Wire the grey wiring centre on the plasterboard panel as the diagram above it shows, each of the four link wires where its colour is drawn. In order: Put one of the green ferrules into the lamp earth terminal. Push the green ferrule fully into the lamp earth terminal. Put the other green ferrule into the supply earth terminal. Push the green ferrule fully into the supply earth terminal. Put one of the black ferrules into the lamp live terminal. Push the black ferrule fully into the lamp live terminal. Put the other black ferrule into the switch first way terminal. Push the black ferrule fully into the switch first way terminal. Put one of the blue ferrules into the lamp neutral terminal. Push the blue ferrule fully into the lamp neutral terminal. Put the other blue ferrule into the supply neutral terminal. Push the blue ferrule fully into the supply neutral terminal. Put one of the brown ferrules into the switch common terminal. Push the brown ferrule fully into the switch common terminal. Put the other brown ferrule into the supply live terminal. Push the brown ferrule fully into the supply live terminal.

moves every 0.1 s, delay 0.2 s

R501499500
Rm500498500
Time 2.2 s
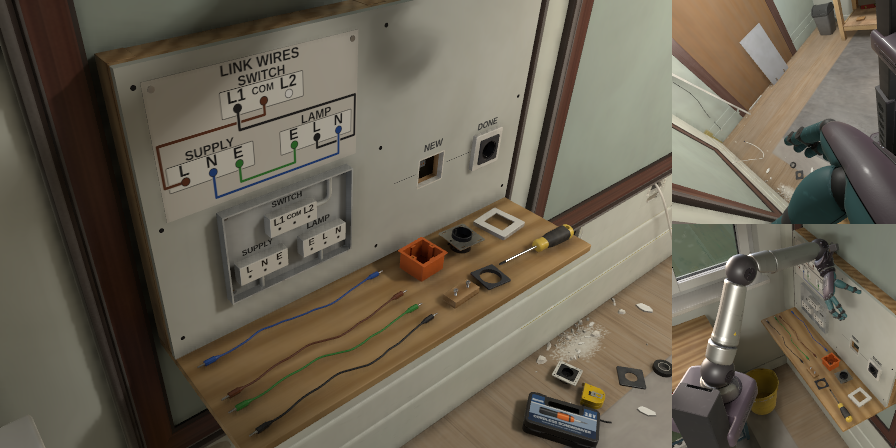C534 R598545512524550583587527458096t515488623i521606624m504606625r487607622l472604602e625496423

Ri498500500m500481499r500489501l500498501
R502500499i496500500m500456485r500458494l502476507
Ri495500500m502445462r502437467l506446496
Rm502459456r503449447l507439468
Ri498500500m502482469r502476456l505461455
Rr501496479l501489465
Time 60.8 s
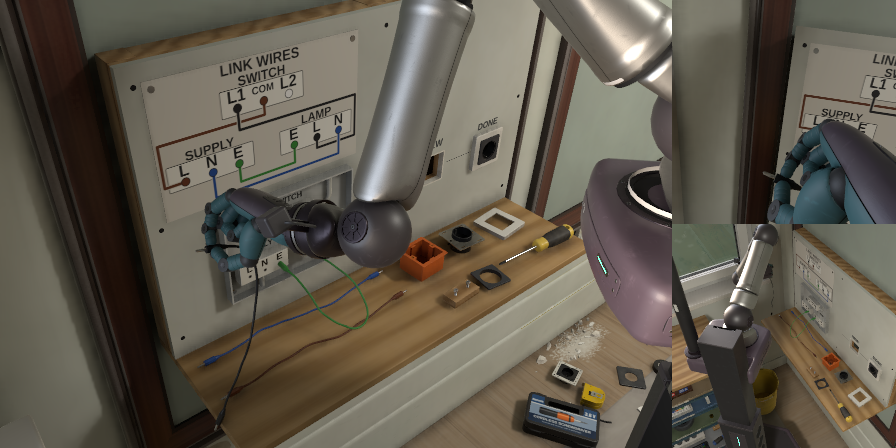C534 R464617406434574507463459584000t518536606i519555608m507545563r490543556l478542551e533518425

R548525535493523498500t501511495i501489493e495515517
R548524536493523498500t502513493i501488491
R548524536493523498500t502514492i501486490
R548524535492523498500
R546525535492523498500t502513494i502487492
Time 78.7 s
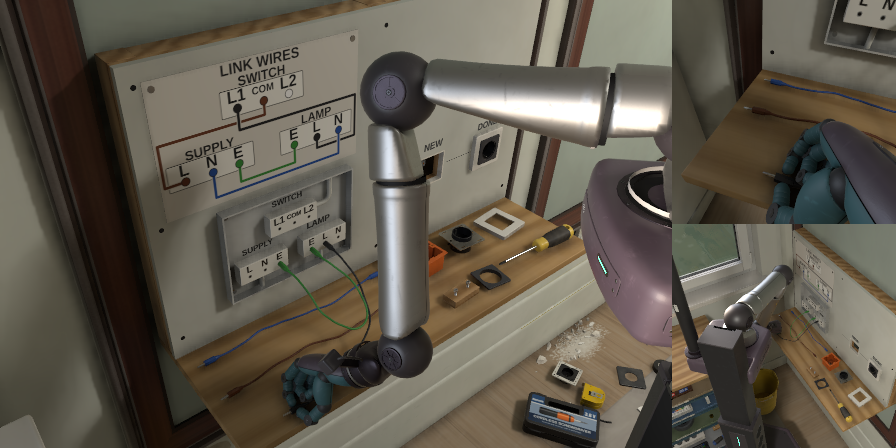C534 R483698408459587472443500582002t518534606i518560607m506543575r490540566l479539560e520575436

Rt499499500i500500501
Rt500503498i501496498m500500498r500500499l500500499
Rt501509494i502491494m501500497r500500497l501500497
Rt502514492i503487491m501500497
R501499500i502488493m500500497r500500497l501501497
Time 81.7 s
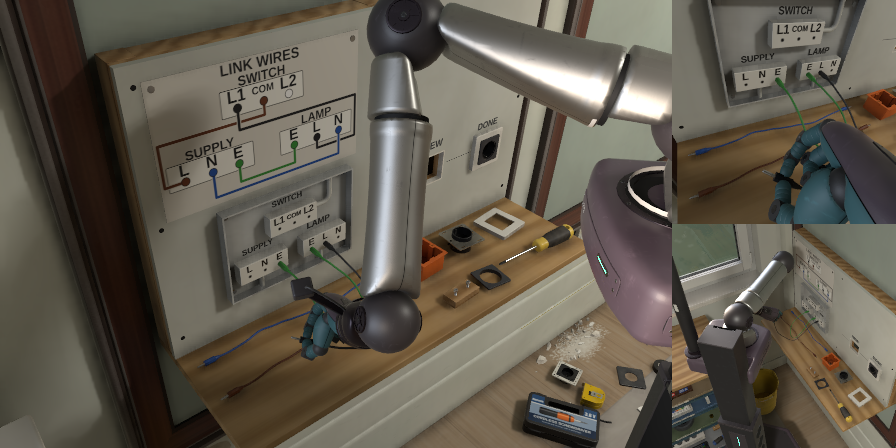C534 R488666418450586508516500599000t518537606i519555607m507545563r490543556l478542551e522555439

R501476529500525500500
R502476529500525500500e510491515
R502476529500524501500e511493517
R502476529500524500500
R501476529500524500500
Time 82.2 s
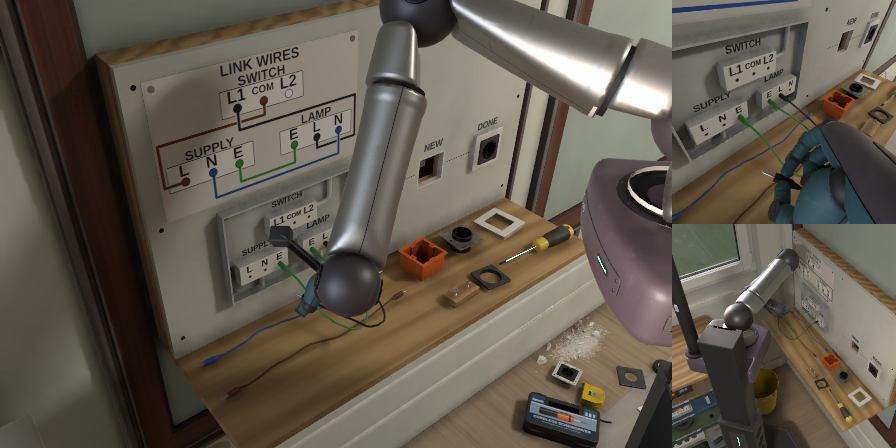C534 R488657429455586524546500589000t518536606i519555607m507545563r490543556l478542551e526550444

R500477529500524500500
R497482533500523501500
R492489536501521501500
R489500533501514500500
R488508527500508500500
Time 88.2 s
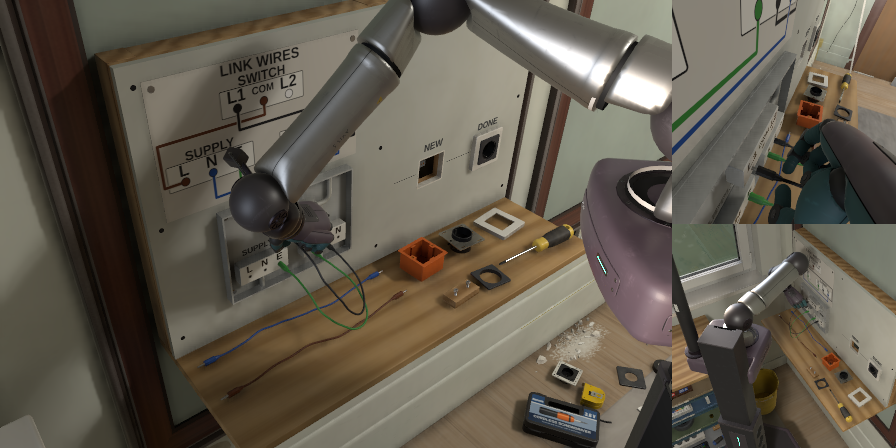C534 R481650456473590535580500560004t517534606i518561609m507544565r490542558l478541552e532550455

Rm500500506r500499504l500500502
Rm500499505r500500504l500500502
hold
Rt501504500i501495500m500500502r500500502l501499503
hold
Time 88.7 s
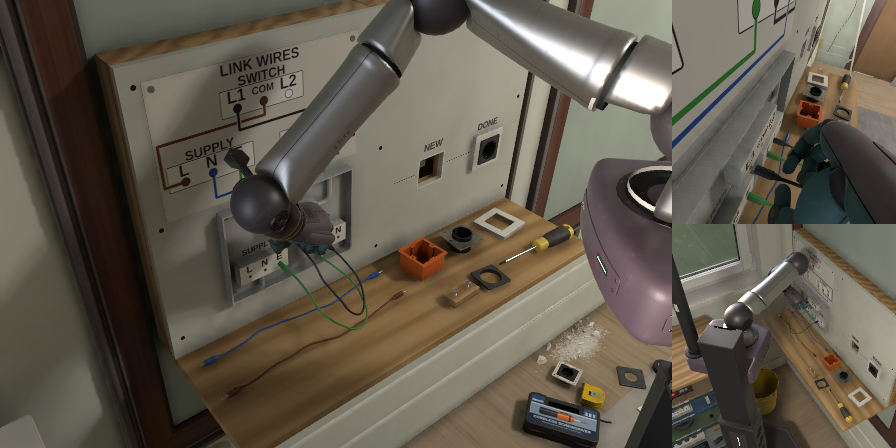C534 R482650456473590535580500560004t517534606i518561608m507544573r490540564l478540557e532550455

Ri500495500
Ri500495500l500500501
Ri501495500
Rt500501500i501495499
Rt500502501i501495499
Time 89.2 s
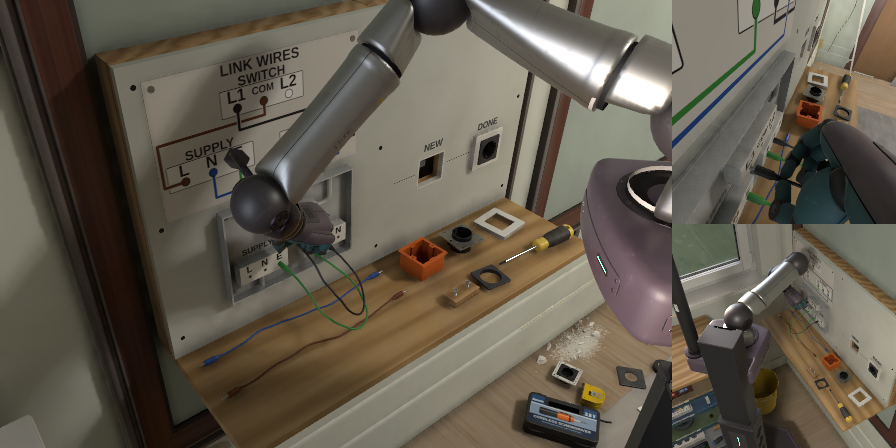C534 R482650456473590535580500560000t518538606i519555608m507544574r490540566l479539559e532550455

Rt499504500i500495498
Rt499500500i500499499
Rt500504497i501495496m500500499r500500499l500500499
Rm500500497r500501498l500500498
Rr500500497l501500497
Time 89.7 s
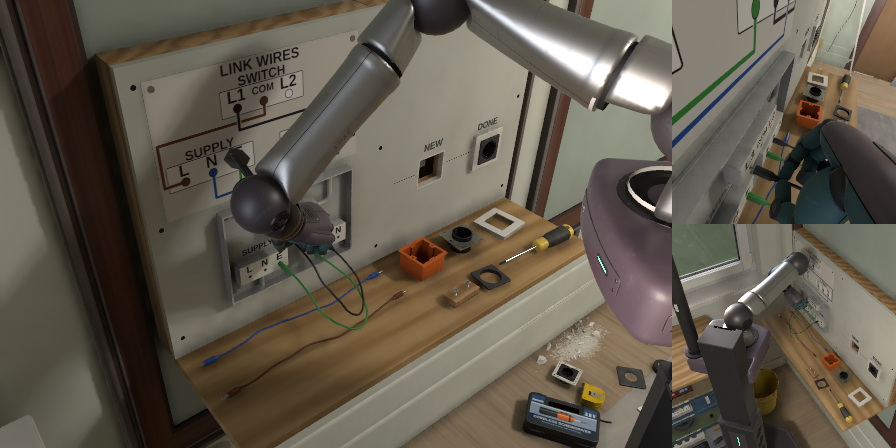C534 R482650455473590535580500560000t518538607i519553609m507544574r490540566l479539560e532550455

R500499501m500500497
Rm500500497r500500498l500501498
R499499502
R498499503i501495498
R497499505e500505502
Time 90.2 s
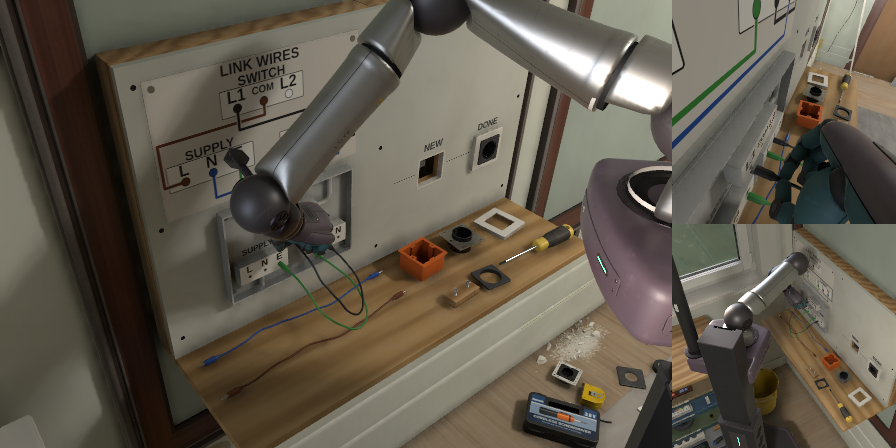C534 R481650455473590535580500561000t518538606i519552608m507544570r491540562l479540556e532550455

R496498507
R496498509t501505498m500500501
R495498510i501494497
R494499510t502506498i501493496
R493499511
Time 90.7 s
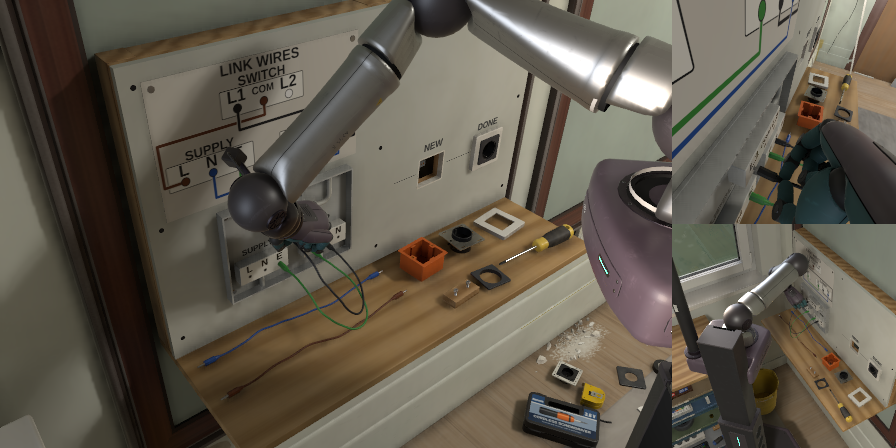C534 R481650456474590535579500561000t515538605i519552608m507544569r490541562l478540556e532551455

R493498512t504507497i502492495m500500499
R492498514
R491498515t505508497i502490494r499501499l500500499
R490498514
R491497512
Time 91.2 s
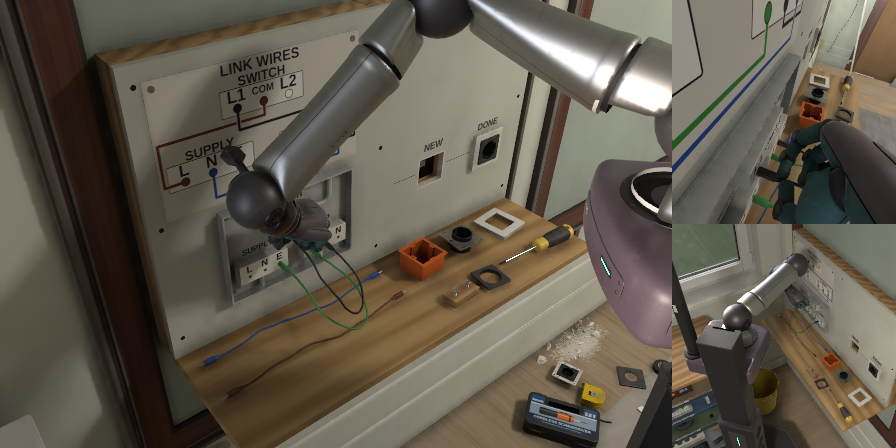C534 R480650457474590534580500561000t515539605i522553608m507544569r490541562l478540556e532551455

R495498508t505509497i502489494m500500499r500500499
R497499505t505510496i502488493m500500498l501500499
R499499502
R501499499t505510495i502487491r500501499
R502499498
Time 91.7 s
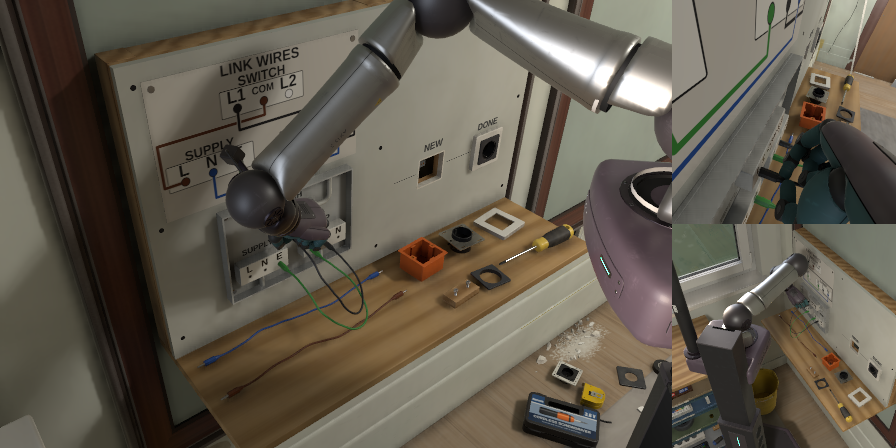C534 R480650458473590535580500561000t514540605i520553609m507544567r490541560l479540554e532551455

R503500497t505512494i502486491m500500499r500501499l500501499
hold
Ri503486490r500500499
Rt504513493i503486490m500501499r500500498l500500499
Rt504510495i503488492m500501498l500500498
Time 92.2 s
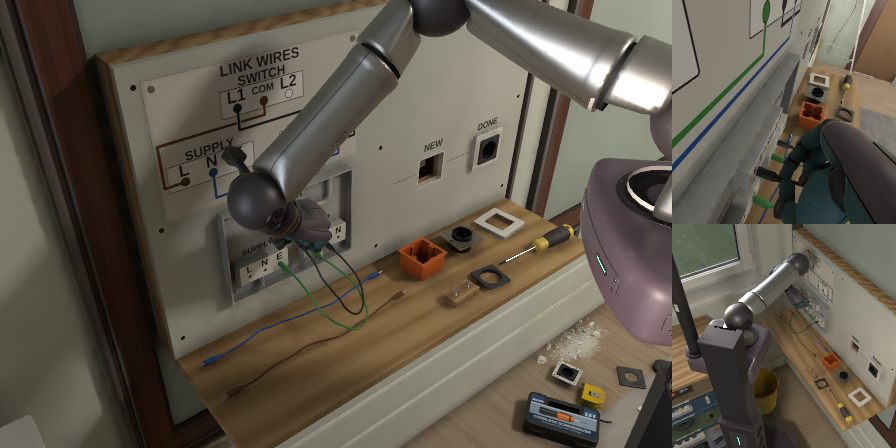C534 R480650457473590535580500560000t515540605i519551608m507544566r490542559l478541553e532551455

R501499499m500501498r500501498l500501498
Rt504512493i503486490m500500498r500501498
Rt503511494i503488492m500500499r500500499
Rt502504498i501497496m499500502r500499502l501498503
Rt501495500i499507499m499500505r500498507l501497505
Rt501492502i499510500m499499509r500499505l500498504
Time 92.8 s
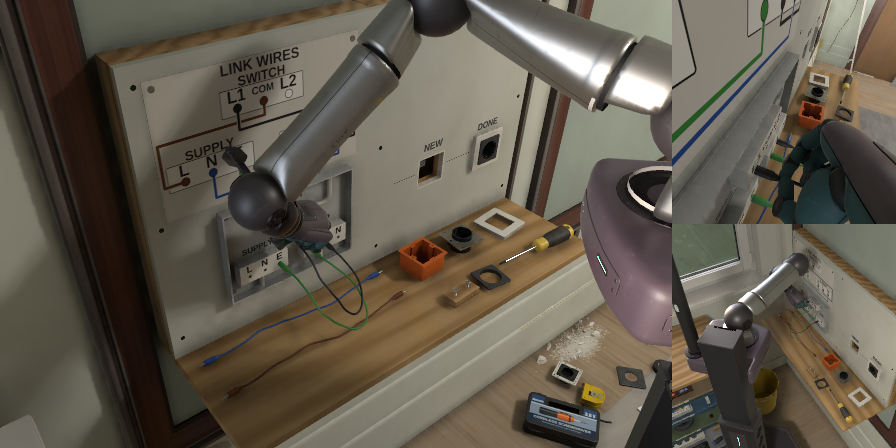C534 R481650457473590535580500560000t516541605i519551608m507545564r490543556l478542551e532550455

Rt501492501i499509500m500499507l500499503
Rr500500502
Rt500499500i499501500m500500502l501500502
Ri500499500m500500502r500500502
Rr500500502l500500502
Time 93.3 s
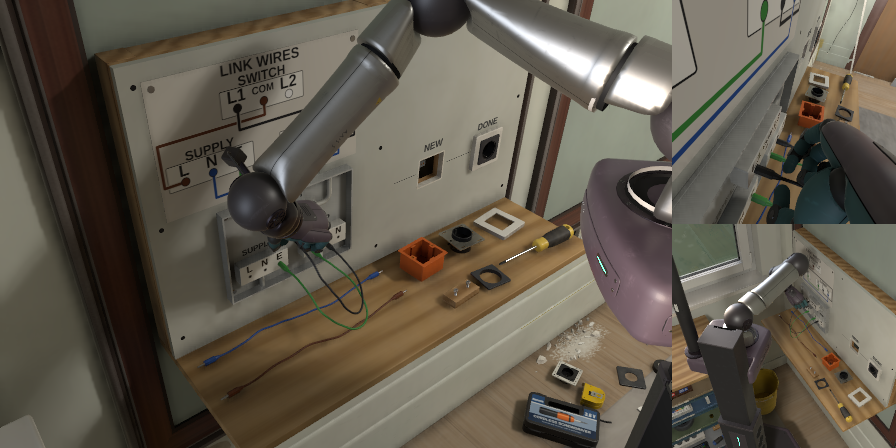C534 R481650457473590535580500561005t518532606i518562608m506544573r490541563l478539557e532550455

Rl500500502
Rr500500502
Rr500499501
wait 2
R504491496t500497500i500503500
R508483491
R514477481
R517479473500498500500
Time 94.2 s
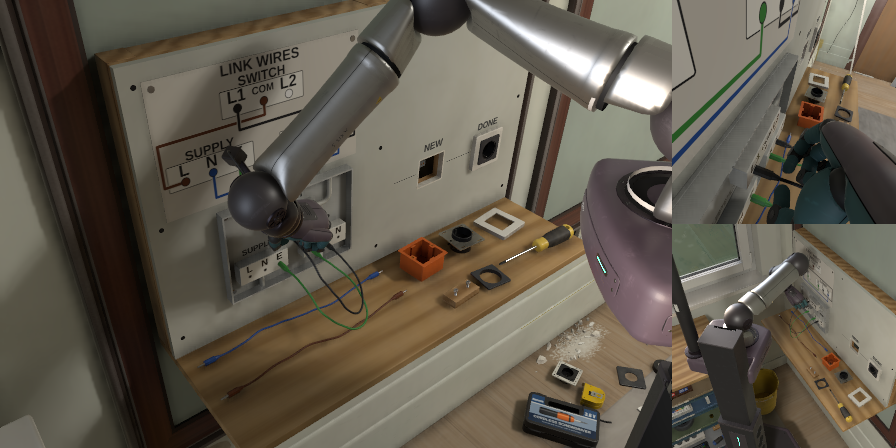C534 R481649456473590535580500561006t517532606i518562608m506544574r490540566l479539559e532550455

R508485471501491501500
R494494473501485501500
R482505479501480501500
R475514483501479501500
R473524485501478502500
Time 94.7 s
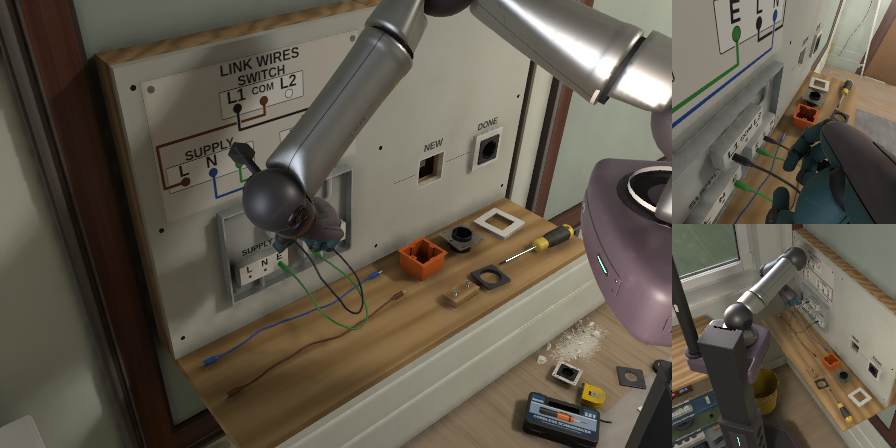C534 R483642446469589532573500569008t517530606i518564608m506544574r490540566l479539559e533543453

R472531485501477502500e487522490
R473536486501477502500
R473540486501477502500
R473544486501477502500
R472547486500478502500
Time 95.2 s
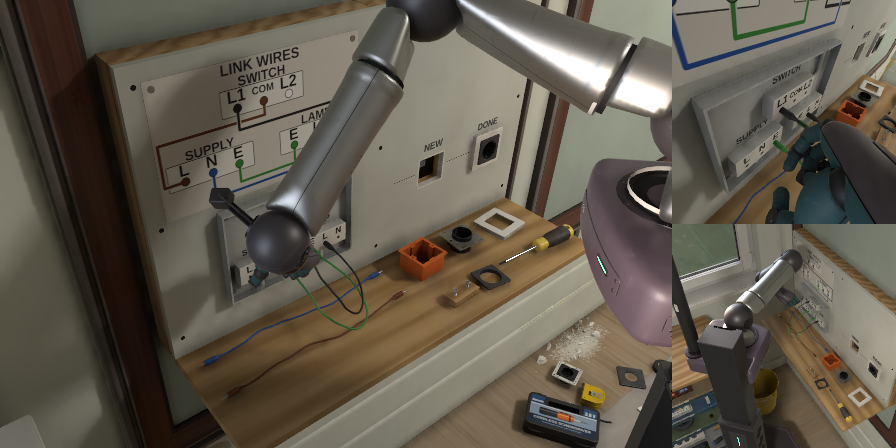C534 R469656439457588521544500590008t517530606i518564608m506544574r490540566l479539559e527552447

R474550487500479502500
R476550489501481502500
R481543491501484502500
R487533493500488501500
R493519496500493501500
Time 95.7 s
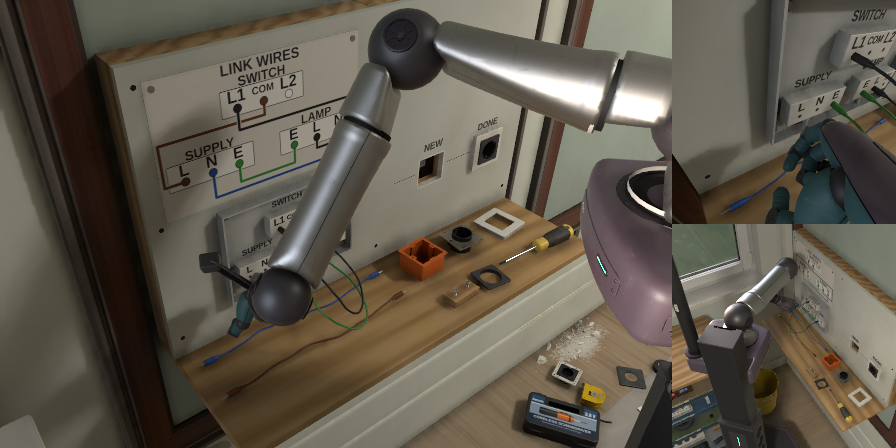C534 R458676433451587508516500599008t517530606i518564608m506544574r490540566l479539559e522566441

R498509499
hold
hold
hold
R494506502
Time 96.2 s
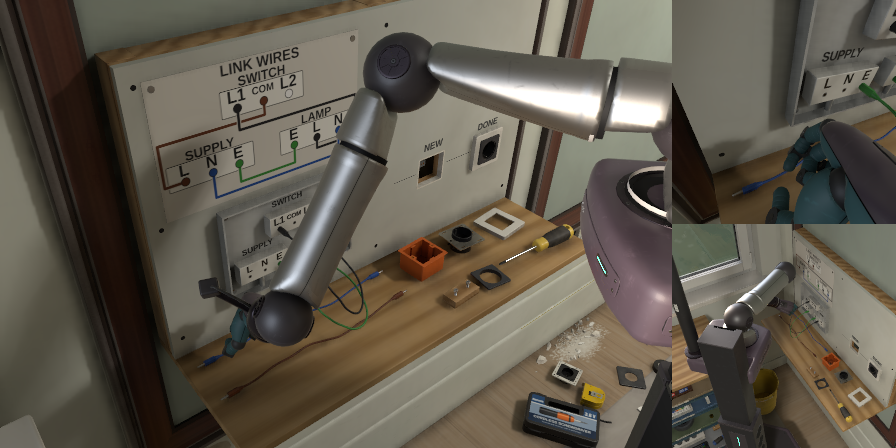C534 R456681432450587505510500599008t517530606i518564608m506544574r490540566l479539559e521570439

R487514504
R479524506
R475530506
R478531505
R484529504
R491524503
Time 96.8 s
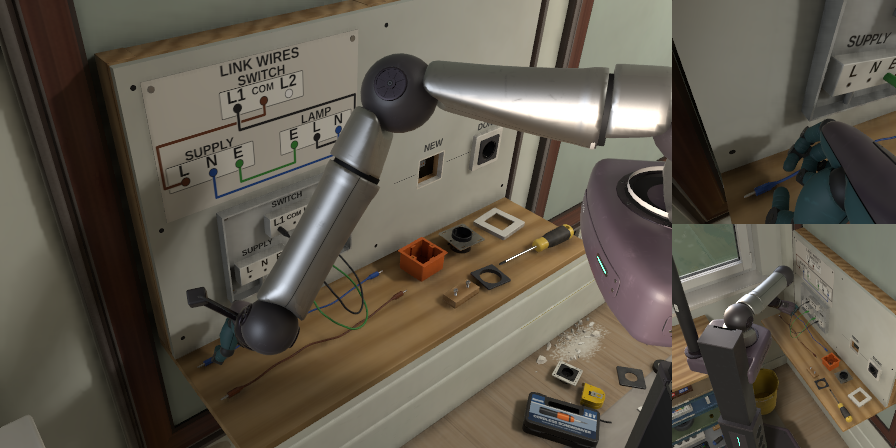C534 R450688433450587505511500599008t517530606i518564608m506544574r490540566l479539559e520577436

R496519502
R499512501
hold
hold
Ri499500500
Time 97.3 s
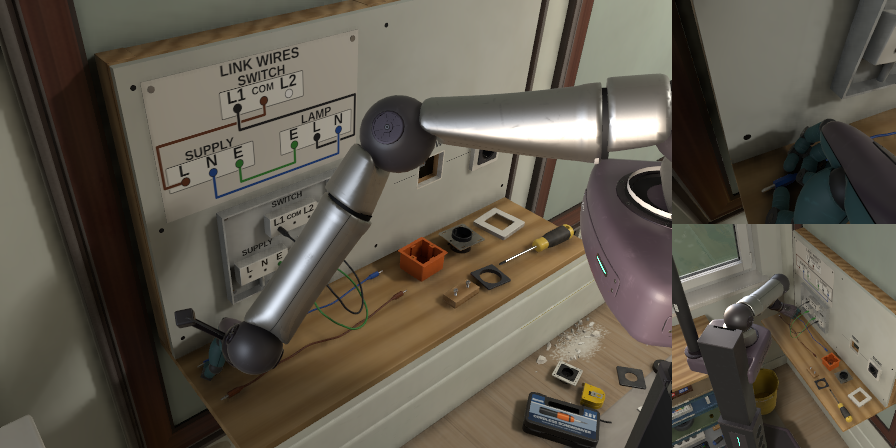C534 R445698434450587505510500599008t518531606i518564608m506544574r490540566l479539559e520588431

Rt500500501
hold
hold
Rt500504501i501496501
hold
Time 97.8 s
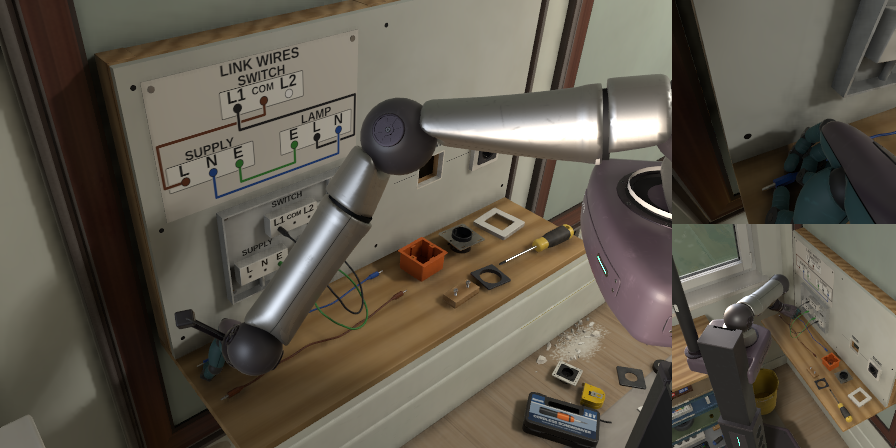C534 R445698434450586505510500599008t518531606i518564607m506544574r490540566l479539559e520588431

Ri500495500
Rt499498500i500495500
Rt499503498i500496498m500500499
Rt500509495i502491495m500500497r500500497l500500498
Rt501516492i503486492l501500497
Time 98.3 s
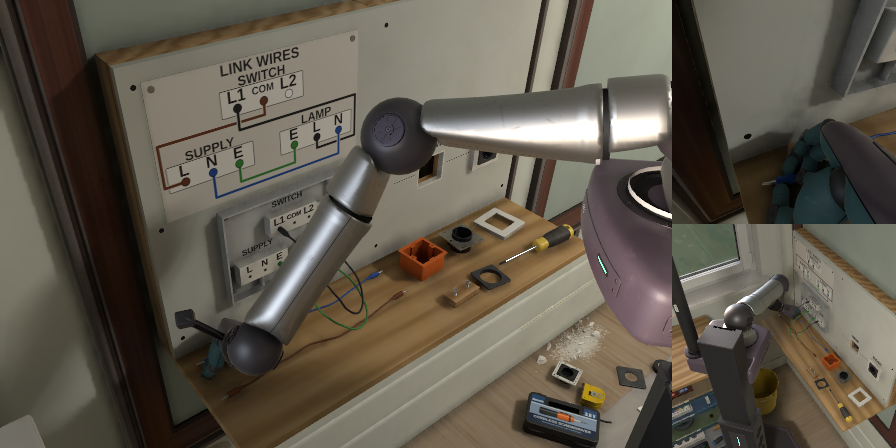C534 R445698434450586505510500599004t518533607i518560608m506544574r490540566l479539559e520588431

Rm500500497r500500497
R502497500t501514493m500500497r500500497l501501497
R501489500m500500497r500500497
R501482500m500500497l500500498
R501477500t500509496i501492497m500500497r500500497l500500498e500483509
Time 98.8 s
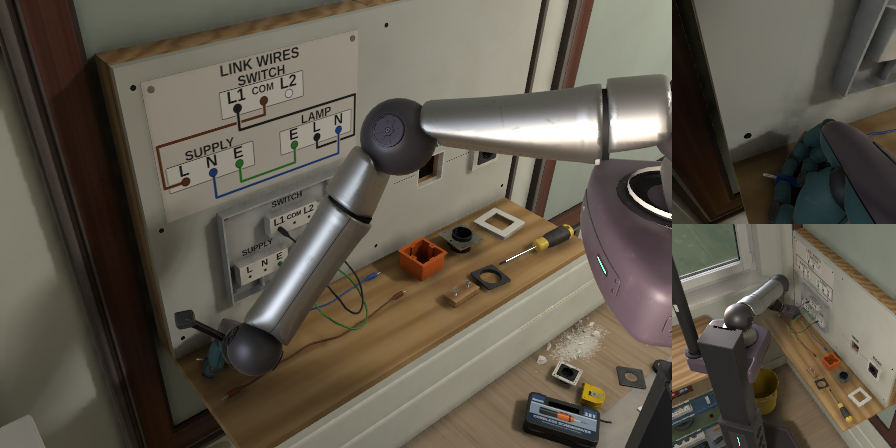C534 R445698434450587505510500599000t518536606i519556606m506544570r490540561l479540556e520587431

R502479500t500505497i501495498m500500497l500500498e501486510
R501485501m500500497r500501498l500501498e501491507
Rm500500497r499501498l500501498
Rt500506497m500501498
hold
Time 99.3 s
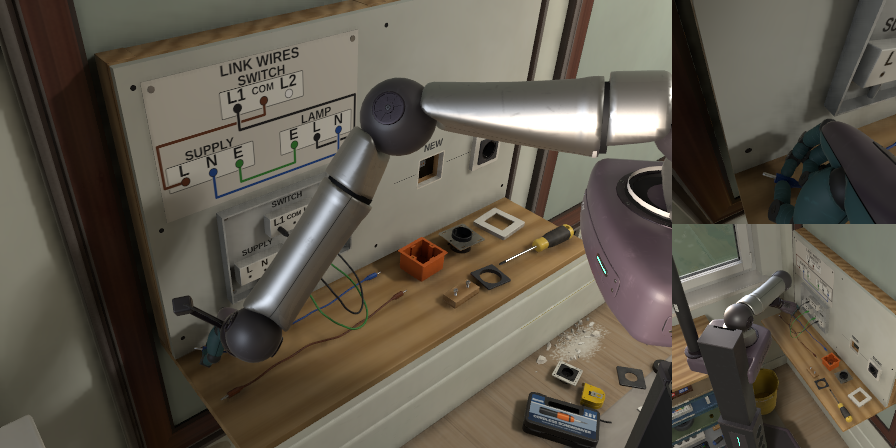C534 R445691434450587505510500599000t518536606i519556607m506544565r491540558l479540553e520582434

Rm500501499r500502499l500501499
hold
hold
hold
R505492491
